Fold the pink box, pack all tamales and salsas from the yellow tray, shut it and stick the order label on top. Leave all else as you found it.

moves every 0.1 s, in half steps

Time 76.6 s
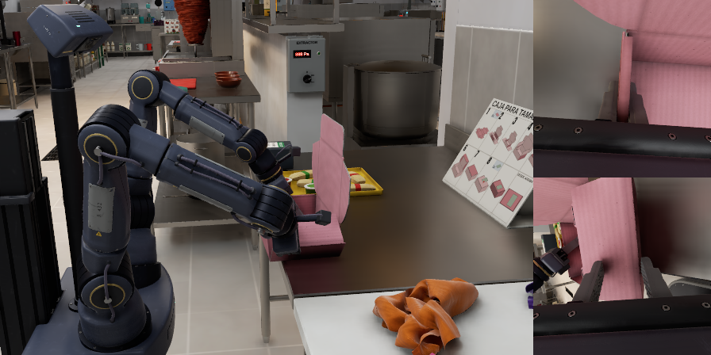C516 R515624552524558578506579439046e430556506 L521638621553585506513500401009e423553640

R552478541494518484500
R552484541494516484500
R549490538491516484500
R541498532484514487500
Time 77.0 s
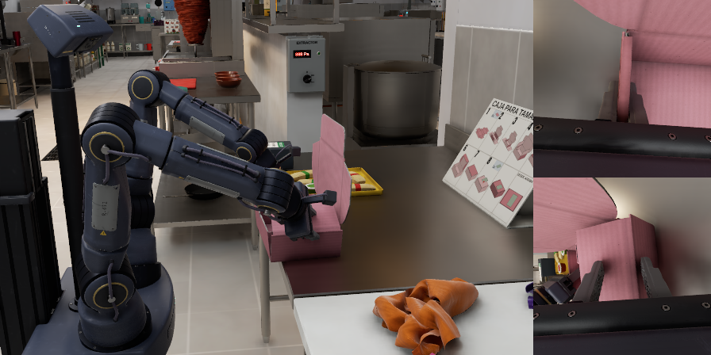C516 R526621560540559570507574433046e431555508 L521638621553585507513500401009e423553640

R532504524477510487500
R518510517471506490500
R505512511467502492500
R500514507466500494500e496494528
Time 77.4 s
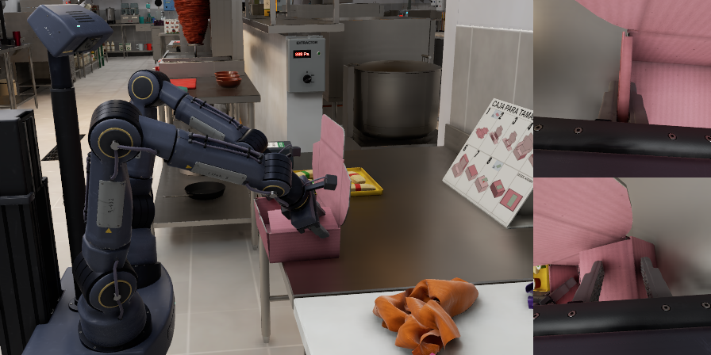C516 R531622563547569554508558419046e432554512 L521638621553585507512500401009e423553640

R498516506463500495500
R498518506460500495500
R499520504459500497500
R499522504459500497500
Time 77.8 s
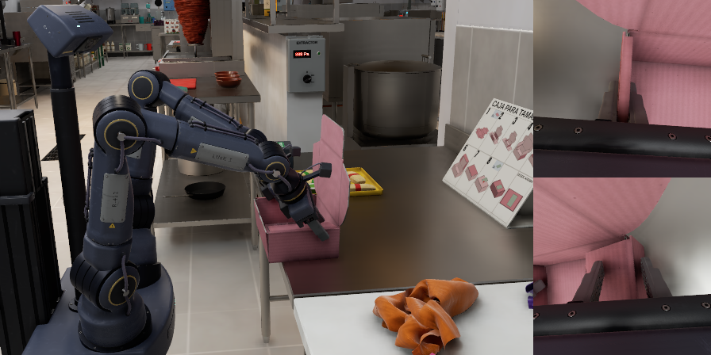C516 R531626565550580533510532406046e432553520 L521638621553584506512500401009e423553640

R498524503460502495500
R497526501460502495500
R498528499462500496496
R495528497477500499500
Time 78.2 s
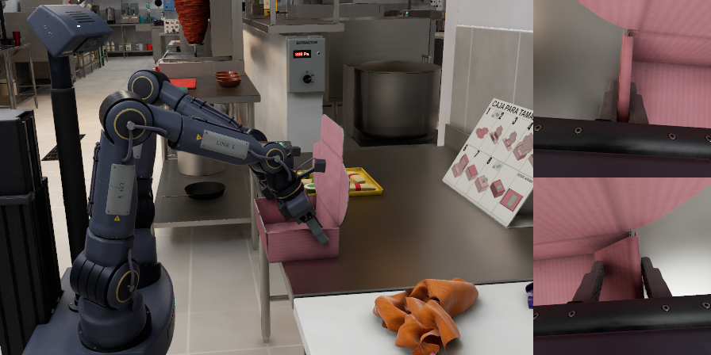C516 R530630566552584511510507401046e432553532 L521638621553584506512500401009e423553640

R489528495490500501491
R487524494497500501500
R487520494500500500479
R492512490
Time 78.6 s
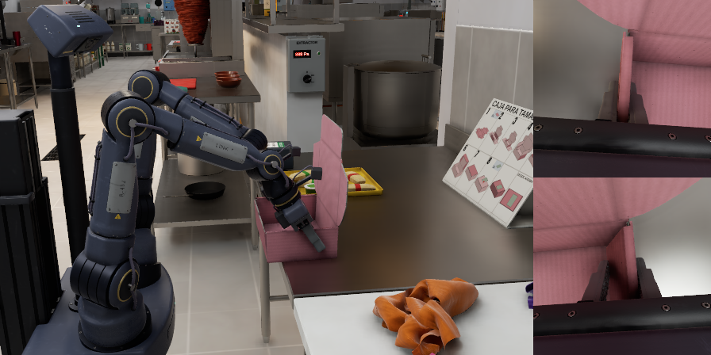C516 R529636564553585505510500401027e432552534 L521638621553584506511500401009e423553641

R494510491500500500490
R497508486499500502490
R497506483498500503490
R498506484495502504490
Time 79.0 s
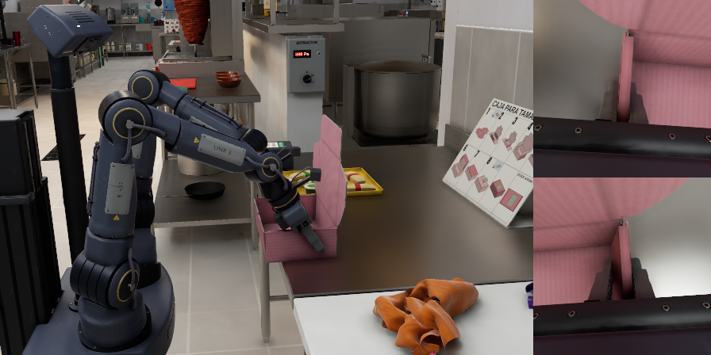C516 R528635563553584508511502401020e432552531 L521638621553584505510500401009e423553641

R499506490494502501490
R500508493494500501491
R499508494494500501492
R499508497494500501494
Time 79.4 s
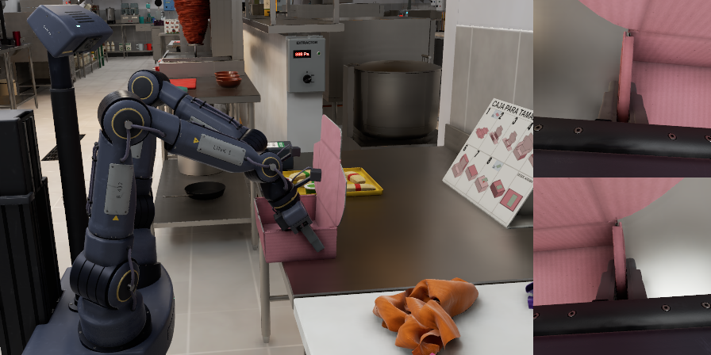C516 R528635561553584506510501401009e431552531 L521638621553584505510500401009e423553641

R497508501496500502495
L497512501
R497508501501500503500
hold
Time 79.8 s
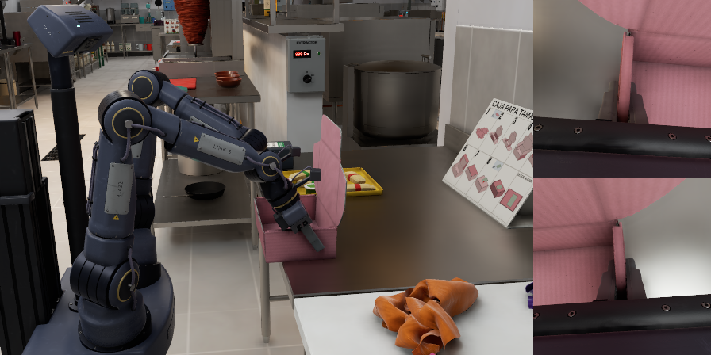C516 R528635561553584505510500401009e431552532 L520638621553585506510500401009e423553641

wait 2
R497510501
R497512501
R497514501
R497516501
R497520501
R497530501
R497542501
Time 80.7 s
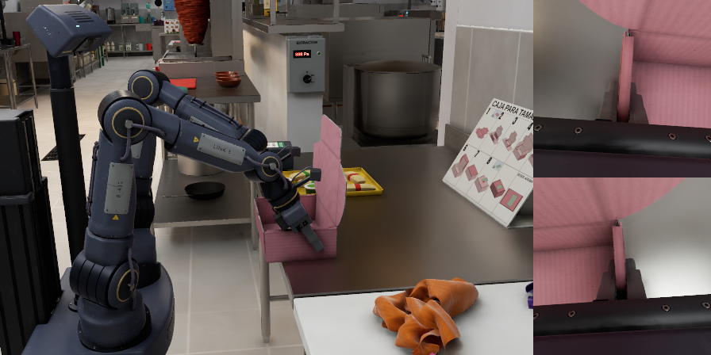C516 R528635561553584505510500401009e432552532 L520638621553585506510500401009e424553640

R497554501
R497562501501500503508
R503498499500500500500 L503502499500500500500
hold
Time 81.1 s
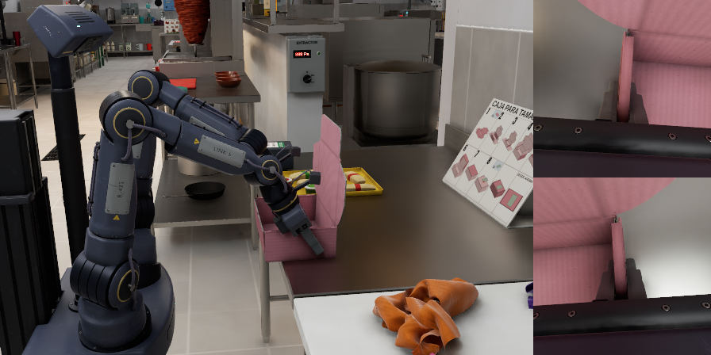C516 R529636561554584505510499401010e432553532 L521638621553584505511499401009e423553641

hold
hold
hold
R498496503502500501517 L505498503502500501517
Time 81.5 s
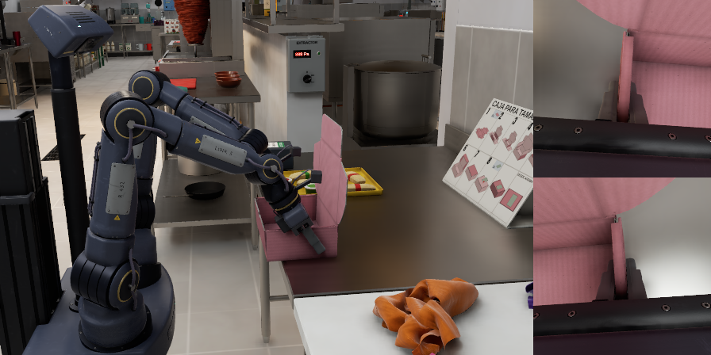C516 R529636561554584505510499401017e432553532 L521638621553585505511500401009e423553641

R495498504503500507524 L507496504501500506524
R484494499498500528500 L493490503498498528500
R471488497495500552507 L474486500495498552531
R463484497494498563500 L464484496492500562500
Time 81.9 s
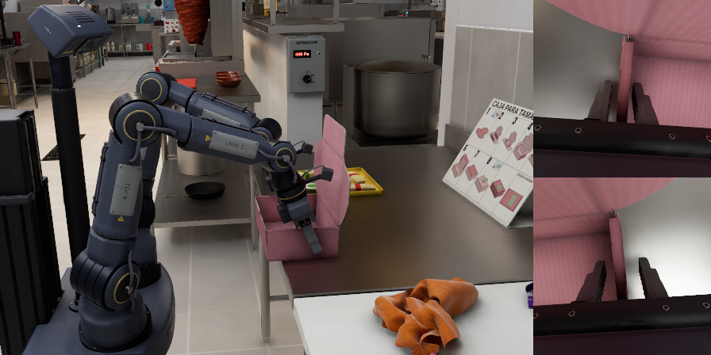C516 R525635561530595503510500400041e436553532 L519635621529596504511500401032e428555640

R463484497495498562500 L464484493492502559500
R477490499496498538500 L476488493496502538500
R490496501 L489496498499500516500
R494498501499500504500
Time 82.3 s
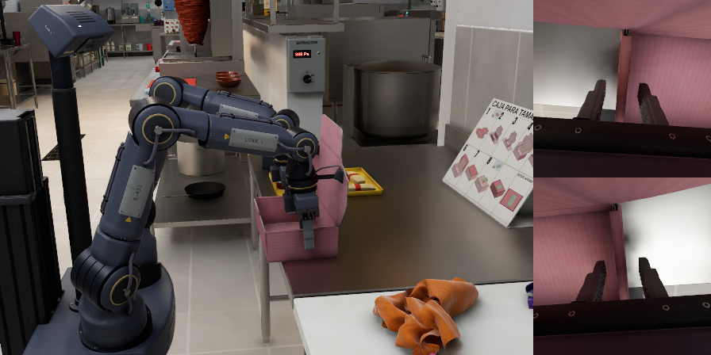C516 R521633561507600501511501401041e444556536 L515634621506600501511500401040e437557638

hold
R498502499500500500500
hold
hold
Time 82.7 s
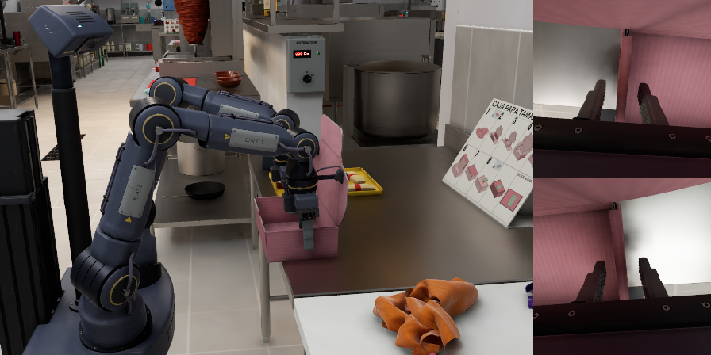C516 R521633561507600501511501401041e444556536 L515634621506600501511500401040e437557638

R500498500500500500497 L498498499500500500497
hold
hold
hold
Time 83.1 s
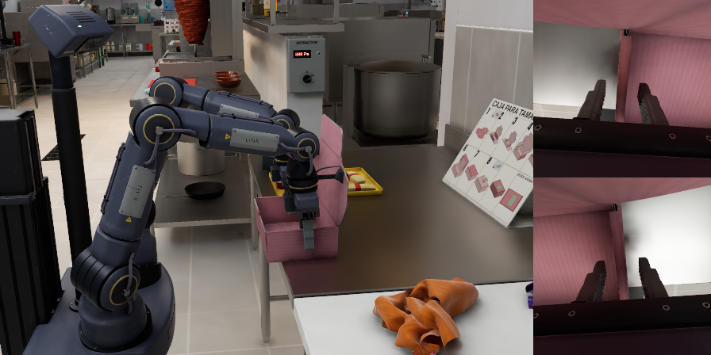C516 R521633561507600501511501401038e445556536 L515633620506600501511500401037e437557638

hold
R497500501500500500497 L497500501499500497497
hold
R497498501500500500497 L497498501500500500497
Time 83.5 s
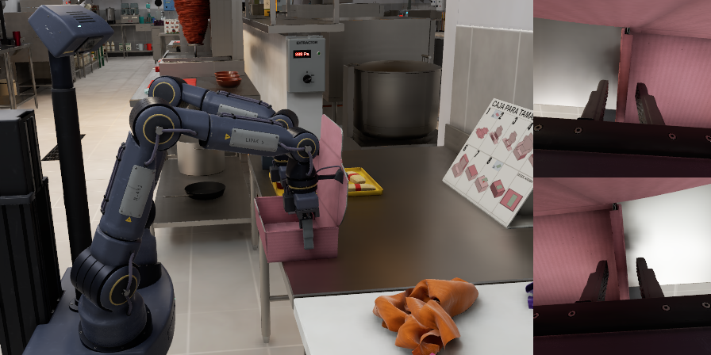C516 R521633561507600501511501401032e445556536 L514634621507600501511500401031e436557639

R498498499
R498498499501500498497 L500500500500500500497
hold
R498500499500500500497 L498498499500500500497
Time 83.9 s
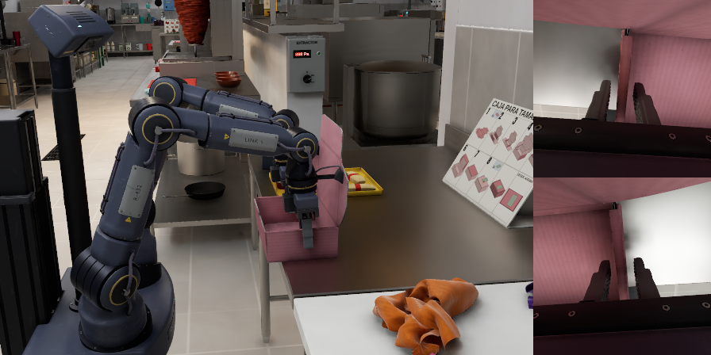C516 R521633561507600502511501401026e444556536 L515634621507600501511500401025e436557638

hold
R500500500500500500497 L498500499500500500497
hold
R497498501500500500497 L497500501500500500497
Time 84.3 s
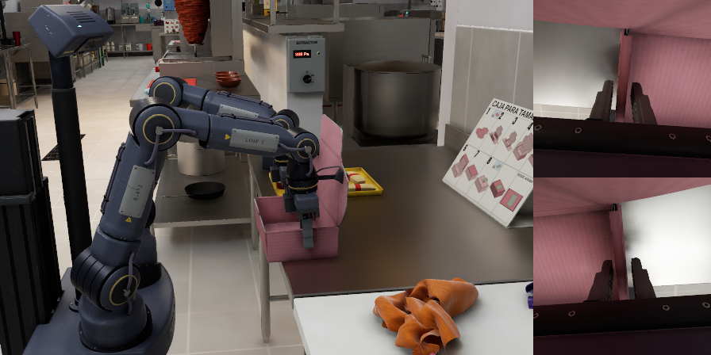C516 R521633561507600502511501401020e445556536 L515634620507600501511500401019e437557638

L497498501
R498498499500500500497 L498498499500500500497
hold
R498500499500500500497 L498498499500500500497
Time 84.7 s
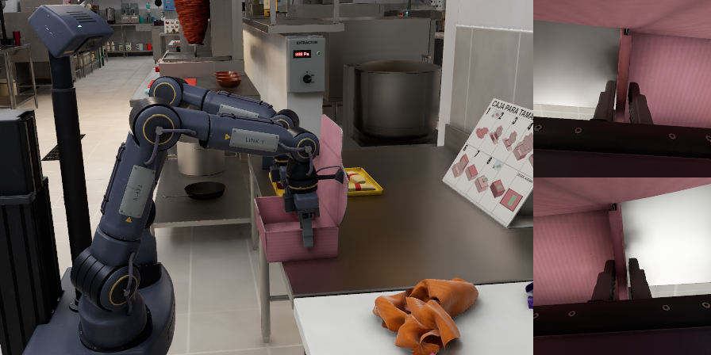C516 R521633561507600502511501401014e445556536 L515634620506600501511500401013e437557638

hold
R497498501498500499497 L499498502500500500497
hold
R499498502500500500497 L498500499500500500497
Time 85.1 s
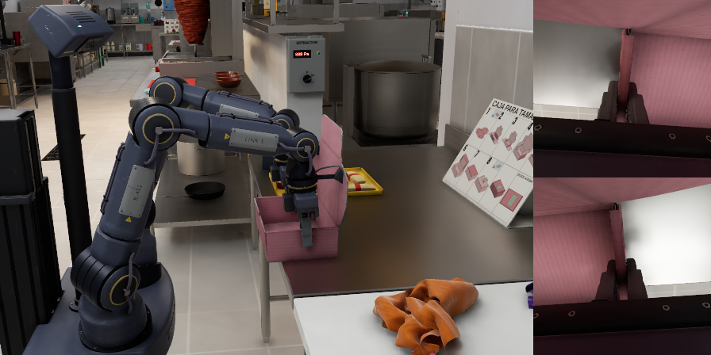C516 R521633561507600501511500401010e444556536 L515634621506600501511500401009e437557638

hold
hold
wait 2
R497496501 L498498499
R497490501e501490503 L498490499e501490498
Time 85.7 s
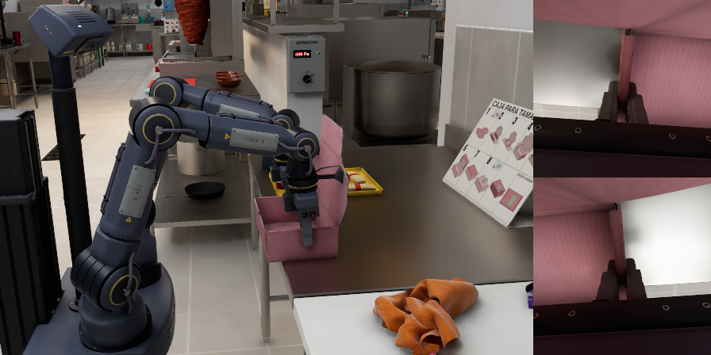C516 R521633561507600501511500401009e444556536 L515633621506600501511500401009e437557638

R499480502e501478503 L498480499e501478498
R499470502e502470501 L498470499e500468500
R497462501e502464501 L498462499e500464500
R497454501e500460500 L498454499e500460500
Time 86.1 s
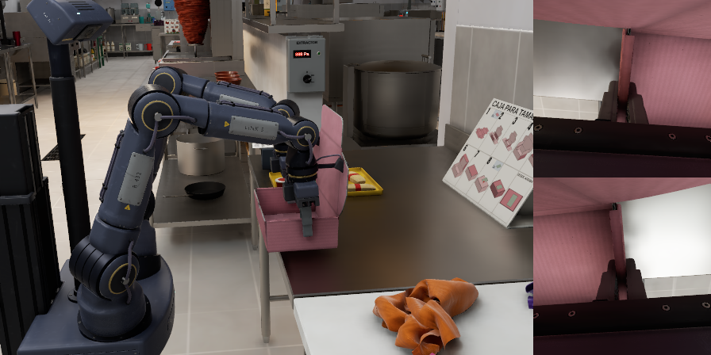C516 R521625561507600501511500401009e444550536 L515626621506600501511500401009e437551638

R499446502e500458500 L498446499e497458501
R499450502e500460500 L498448499e497458501
R497454501e500458500 L498454499e500458500
R497458501e502458501 L498460499e500458500
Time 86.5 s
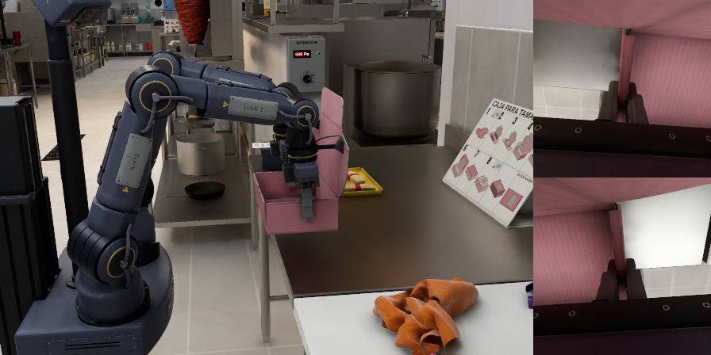C516 R521615561507600501511500401009e444541536 L515615621506600501511500401009e436542638

R499458502e502458501 L498458499e500458500
R499458502e502458501 L498456499e500458500
R497456501e502460501 L498456499e500458500
R498458499e502460501 L497458498e500460500
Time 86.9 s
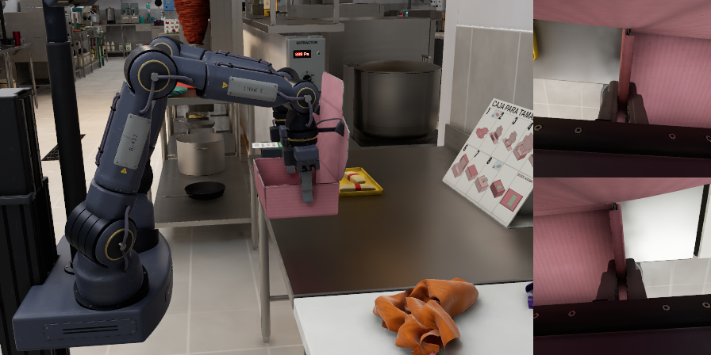C516 R521605561507600501511500401009e444531536 L515606621506600501511500401009e436532638

R497458501e502460501 L498458499e500460500
R499456502e502458501 L498456499e500458500
R497458501e502458501 L498458499e500458500
R497460501e502460501 L498460499e500460500
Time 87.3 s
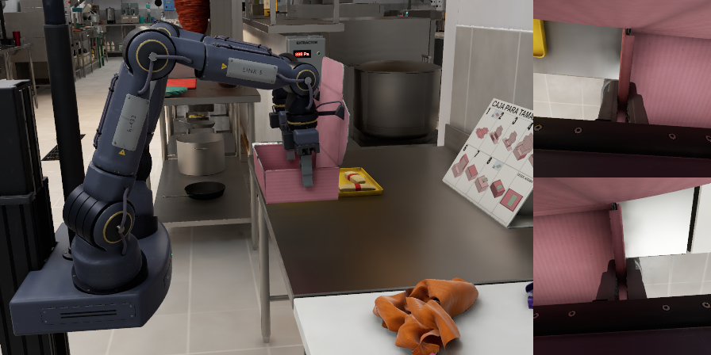C516 R521597561507600501511500401009e444522536 L515597621506600501511500401009e436523638

R497458501e502460501 L498458499e500460500
R499456502e502460501 L498456499e500458500
R497460501e502460501 L498460499e500460500
R498458499e502460501 L498458499e500460500
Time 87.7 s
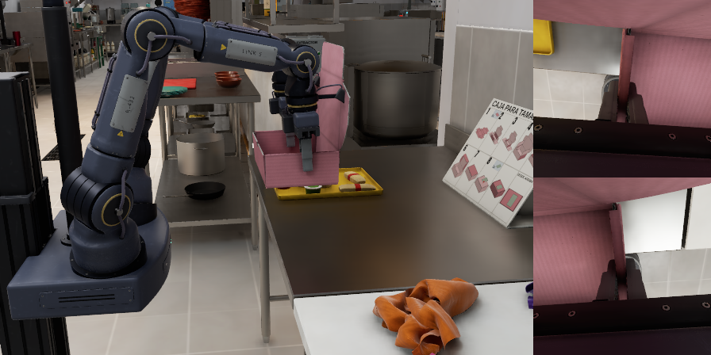C516 R521588561507600501511500401009e444513536 L515588621506600501511500401009e436514638

R497458501e502460501 L498458499e500460500
R497458501e502460501 L498458499e500460500
R499456502e502458501 L498456499e500458500
R499460502e502460501 L498460499e500460500
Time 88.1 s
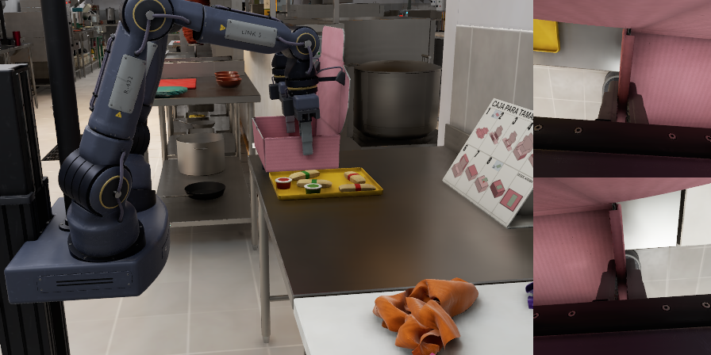C516 R521580561507600501511500401009e444504536 L515580621506600501511500401009e436505638

R497466501e503460502 L497466498e503460499
R497476501e503466502 L497476498e503466499
R497486501e503482502 L498488499e503482499
L498494499
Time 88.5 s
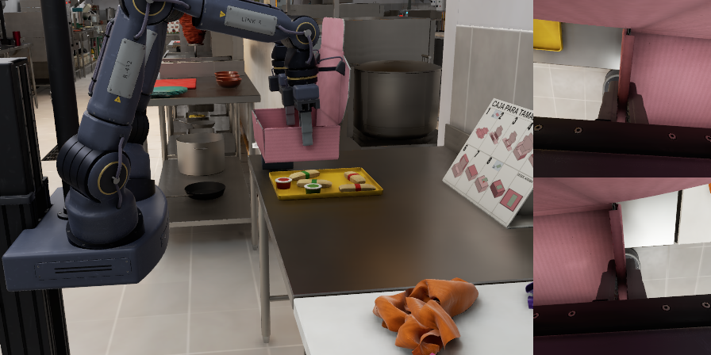C516 R521574561507600501511500401009e444497536 L515575621506600501511500401009e437498638

hold
hold
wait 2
B502500500
B510502500
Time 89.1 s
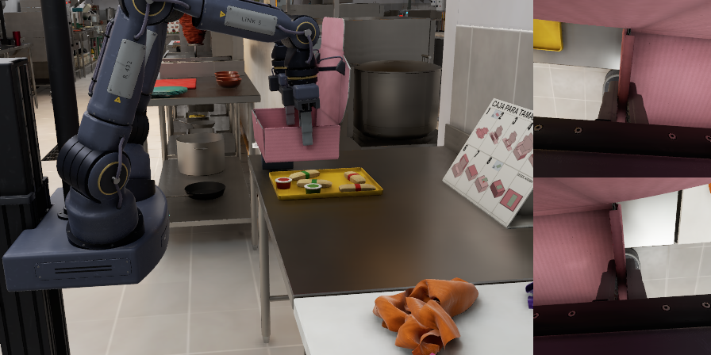C516 R521574561507600501511500401009e445497536 L515575621506600501511500401009e437498638

B521504500
B533507501
B544509501
B551510501
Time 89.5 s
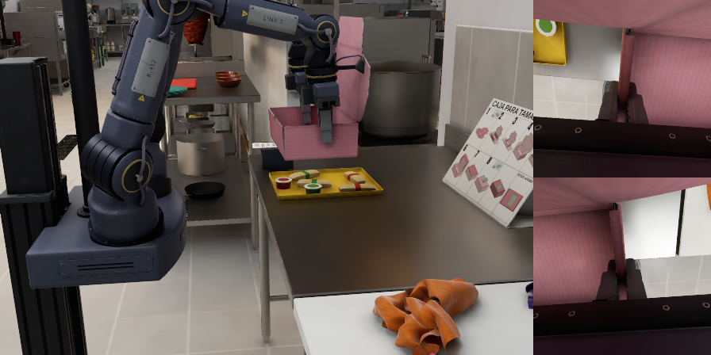C516 R534574565507600501511500401009e458497541 L528575625506600501511500401009e450498642

B558511501
B560512501
B564513501
B562512502
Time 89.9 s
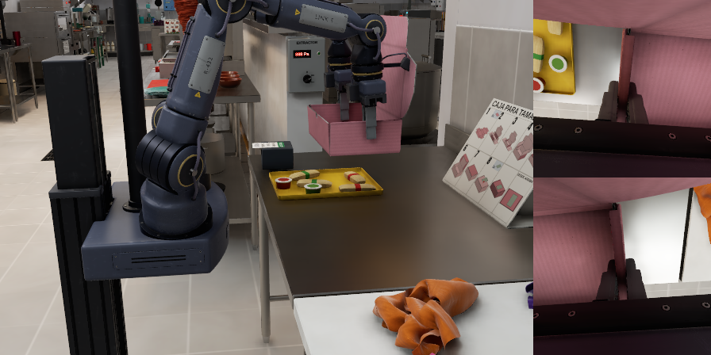C516 R557574572507600501512500401009e484497549 L550575632506600501511500401009e476498650

R497498501 B558511502
B553510501
B545509501
B536507501
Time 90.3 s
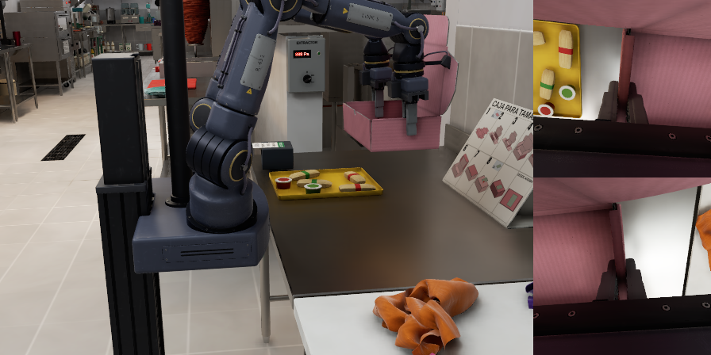C516 R583574581507600501512500401009e506497555 L576575641506600501512500401009e498498657

B525505500
B513503500
hold
hold
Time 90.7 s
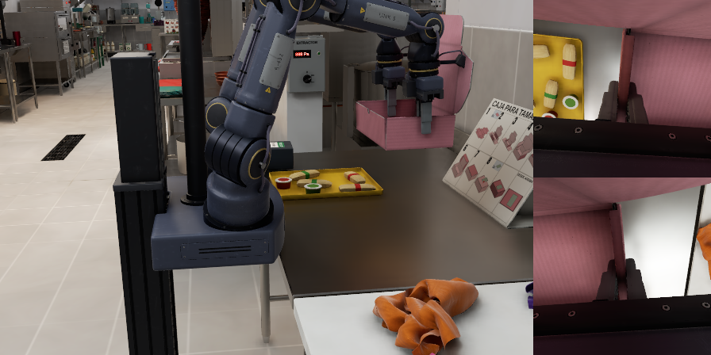C516 R590574583507600501512500401009e513497557 L583575643506600501512500401009e504498660

hold
hold
hold
hold
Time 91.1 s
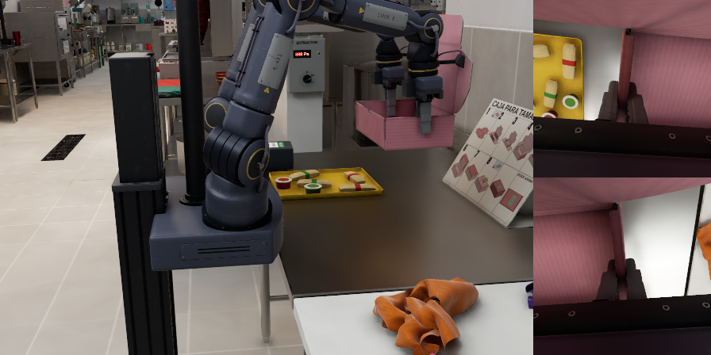C516 R590574583507600501512500401009e513497558 L583575643506600501512500401009e504498659

hold
R486536493 L486536493
R473574487 L474572485
R468586483 L469584482
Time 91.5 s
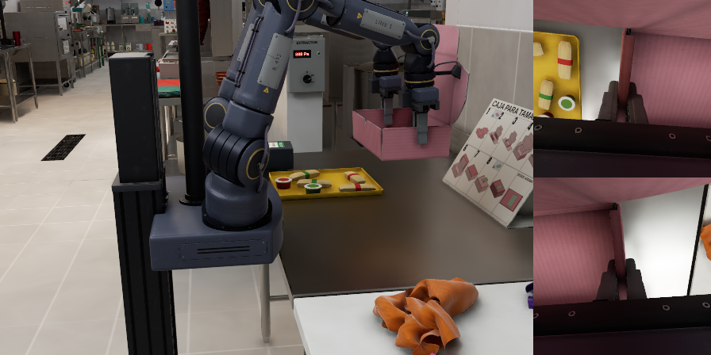C516 R587583582507600501512500401009e513497557 L580583641506600501512500401009e504498659

R468584483 L469584482
R468584483500502500500 L468584483
R467582485 L469582485
R467584485 L468584483501502498500
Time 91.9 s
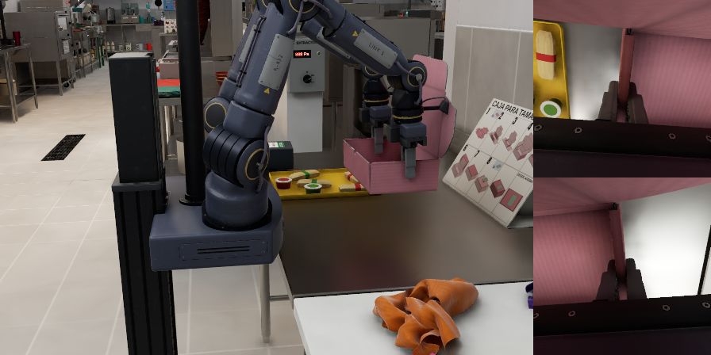C516 R580602578507600501511501401009e515498557 L573602638506600501512500401009e508500657

R468586483 L469584482
R468586483 L469586482
R469582485 L472582484498502499500
R476572489 L479570488
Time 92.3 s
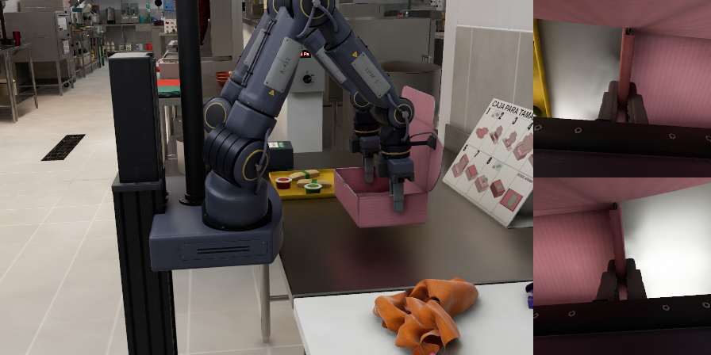C516 R574621574507600501511501401009e522501560 L567621634506600501511500401009e515503652

R483560493 L486558493
R491548496498502499500 L492548494
R496538499498502499526 L497536498499500497526
R497522501500500500500 L497520501
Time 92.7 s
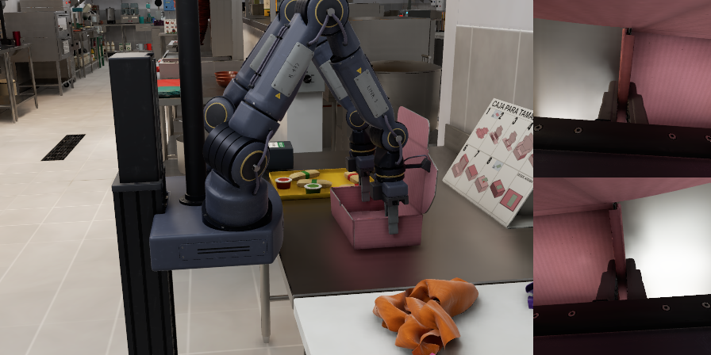C516 R572632574507600501511500401009e529506563 L565632633507600501511500401009e522508648

L498504499
hold
hold
hold
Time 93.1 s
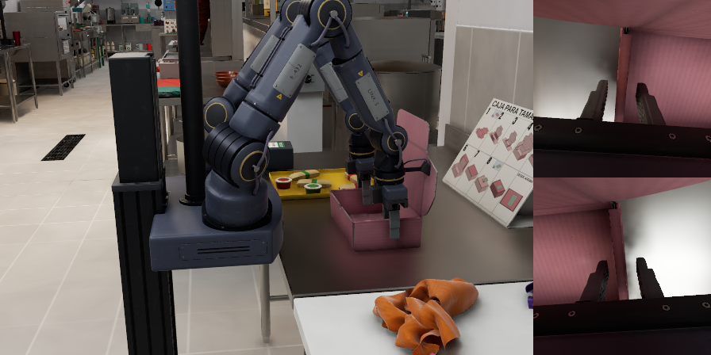C516 R572633574507600501511500401035e529507563 L565633633507600500511500401035e522508647

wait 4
R499498502
hold
hold
hold
